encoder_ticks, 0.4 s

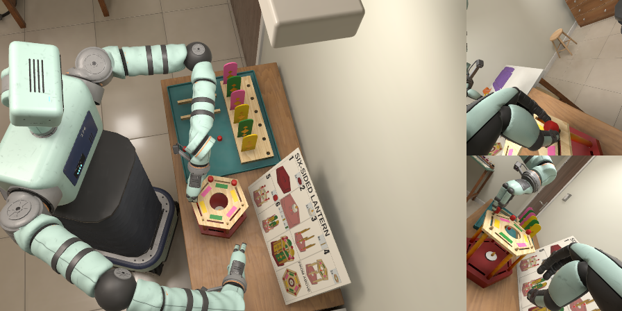R joints 103 45 -133 57 -135 -74 -89, 585 -162 199, -3 32 -95, 7 94 32, 25, tips 13 21 104, 18 58 105, 3 59 105. L joints 77 47 -73 111 101 -57 8, 409 -2 175, 0 0 -100, -9 100 0, 7, tips 12 -25 105, 13 -53 106, 6 -36 57. Torso joints 268. Base. Camera 602 -368 1439, -7 38 -92, 97 23 2
3218,2565,529,2702,512,1206,1031,25,13,21,104,18,58,105,3,59,105,2930,2581,1217,3306,3197,1398,2135,7,12,-25,105,13,-53,106,6,-36,57,268,0,0,2048

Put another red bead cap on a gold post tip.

3218,2565,529,2702,512,1206,1031,25,13,21,104,18,58,105,4,59,105,2917,2576,1213,3303,3182,1405,2130,0,13,-31,104,14,-47,105,5,-36,58,268,0,0,2048
